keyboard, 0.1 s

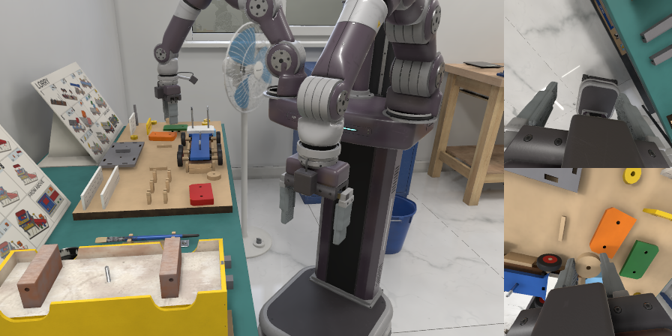R -281 379 1307, -1 100 1, -54 -1 84, 38. L 110 359 582, 0 100 0, -79 0 62, 94. Base. Camera 483, 0 40 92, 100 -1 0

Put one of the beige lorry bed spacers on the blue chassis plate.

R> d16 r5 s17 q1 x8
